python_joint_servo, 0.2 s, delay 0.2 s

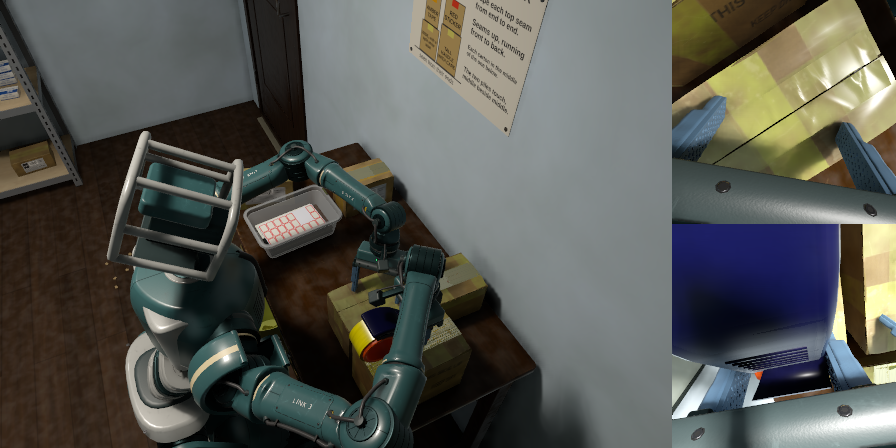R joints 137 53 -117 108 -61 94 49, 401 -251 1000, 0 0 -100, 0 100 0, 58. L joints 99 8 -92 81 -65 83 -62, 415 -73 895, -22 -22 -95, -71 70 0, 99. Torso joints 261. Base. Camera 43 -683 1895, 28 63 -73, 91 -42 -2
right.servo_j([2.394, 0.920, -2.041, 1.879, -1.062, 1.642, 0.864])
right.gripper.move(0.058)
left.servo_j([1.728, 0.142, -1.598, 1.421, -1.136, 1.443, -1.089])
left.gripper.move(0.099)
torso.move(0.261)
base.move(0.000, 0.000, 0.000)

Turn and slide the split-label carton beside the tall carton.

right.servo_j([2.340, 0.902, -1.952, 1.931, -1.060, 1.645, 0.537])
right.gripper.move(0.048)
left.servo_j([1.781, 0.147, -1.552, 1.411, -1.086, 1.502, -1.060])
left.gripper.move(0.096)
